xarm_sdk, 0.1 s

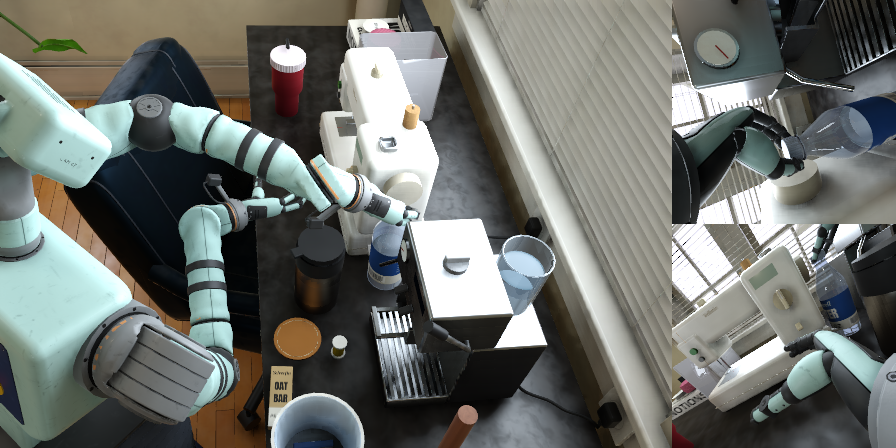R 585 6 119, 92 35 -19, 36 -93 0, 81, tips 13 -10 103, 18 89 104, 3 90 105. L 606 -256 226, 76 11 -64, -14 99 0, 26, tips 13 -18 104, 18 -58 105, 3 -57 105. Camera -102 -584 1082, 54 35 -77, 62 -78 8
right.set_servo_cartesian([585.4, 6.0, 118.9, -179.5, -79.1, 20.3])
right.set_gripper_position(850)
right.move_thumb(12.7, -10.5, 103.3)
right.move_index(17.8, 89.1, 104.2)
right.move_middle(3.4, 89.7, 105.3)
left.set_servo_cartesian([606.4, -256.3, 226.0, 179.9, 50.0, -172.0])
left.set_gripper_position(276)
left.move_thumb(13.3, -18.3, 104.4)
left.move_index(17.5, -57.6, 105.0)
left.move_middle(2.9, -56.5, 105.2)

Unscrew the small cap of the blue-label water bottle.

right.set_servo_cartesian([584.9, 6.5, 119.1, -179.9, -79.0, 20.8])
right.move_thumb(12.6, -10.3, 103.3)
right.move_index(17.8, 89.0, 104.3)
right.move_middle(3.4, 89.6, 105.3)
left.set_servo_cartesian([593.2, -246.0, 238.7, 179.9, 49.9, -171.9])
left.set_gripper_position(120)
left.move_thumb(15.4, -47.0, 93.9)
left.move_index(16.8, -37.9, 98.2)
left.move_middle(3.5, -46.5, 101.4)
